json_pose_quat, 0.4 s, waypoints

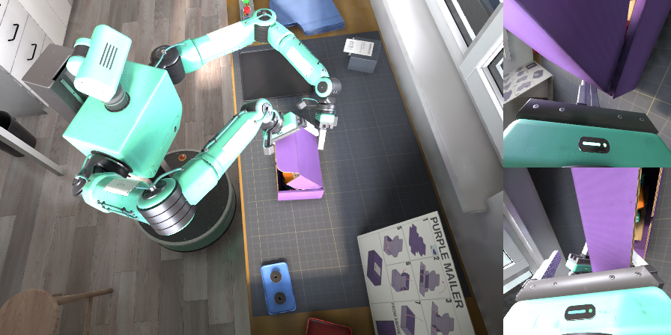R 606 118 195, 58 23 -78, -73 -28 -62, 110. L 674 184 67, 14 -76 -63, -23 60 -77, 0. Base. Camera 700 -398 1101, -21 37 -90, 94 33 -8
{"right": {"position": [0.606, 0.118, 0.195], "rotation": [0.272, -0.779, 0.534, -0.186], "gripper": 0.110}, "left": {"position": [0.674, 0.184, 0.067], "rotation": [0.012, -0.137, 0.893, -0.428], "gripper": 0.000}, "base": [0.000, 0.000, 0.000]}

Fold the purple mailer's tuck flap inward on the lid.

{"right": {"position": [0.613, 0.119, 0.133], "rotation": [0.342, -0.748, 0.518, -0.235]}, "left": {"position": [0.674, 0.184, 0.066], "rotation": [0.011, -0.136, 0.894, -0.428]}}
